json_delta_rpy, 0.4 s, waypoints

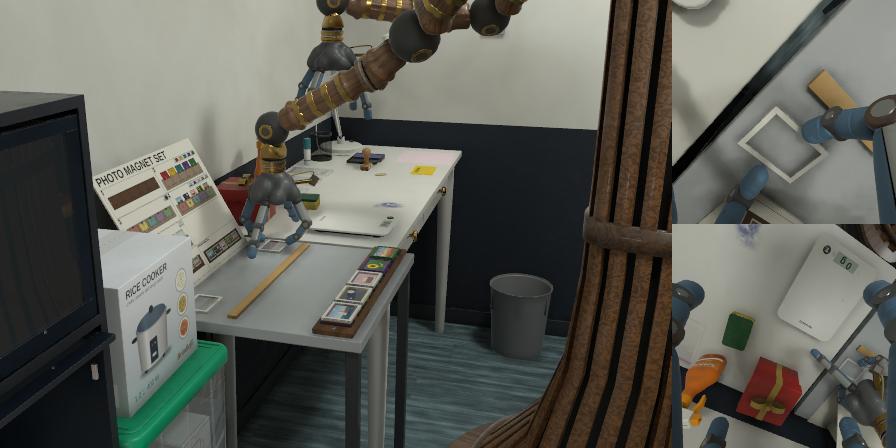R 745 -177 302, 0 0 -100, 0 100 0, 195, tips 0 -110 179, 109 0 179, 0 109 179, -109 0 179. L 731 111 16, 0 0 -100, -97 -25 0, 53, tips 0 36 166, 146 0 157, 0 -36 167, -146 0 157. Base. Camera -343 1548 631, 50 -81 -30, -85 -53 0

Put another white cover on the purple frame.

{"right": {"position": {"x": 0.0, "y": 0.6, "z": -0.4}, "rotation": {"roll": -0.1, "pitch": -0.1, "yaw": 0.0}}, "left": {"position": {"x": 2.3, "y": 3.8, "z": -8.0}, "rotation": {"roll": 0.0, "pitch": 0.5, "yaw": 0.5}, "thumb": {"thumb_x": 0.0, "thumb_y": 0.1, "thumb_z": 0.0}, "index": {"index_x": 0.0, "index_y": 0.0, "index_z": 0.1}, "middle": {"middle_x": 0.0, "middle_y": 0.3, "middle_z": -0.2}, "ring": {"ring_x": 0.3, "ring_y": -0.1, "ring_z": 0.5}}, "base": {"forward": 0.7, "left": 0.2, "turn_left": 0.0}}
